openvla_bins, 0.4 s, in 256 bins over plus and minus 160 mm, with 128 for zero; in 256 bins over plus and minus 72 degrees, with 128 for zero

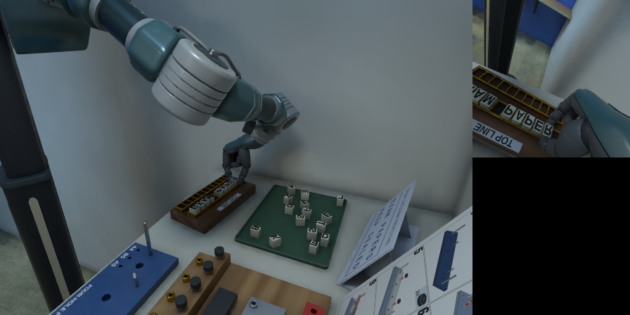R -3 57 820, -7 95 29, -80 -23 55, 7, tips 15 31 124, 16 61 126, 6 45 63, -10 43 56, -22 41 51. Base. Camera 439, -2 -91 -41

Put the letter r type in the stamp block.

128 128 128 128 128 128 24 127 117 131 127 139 131 128 128 128 128 128 128 128 128 128 128 128 128
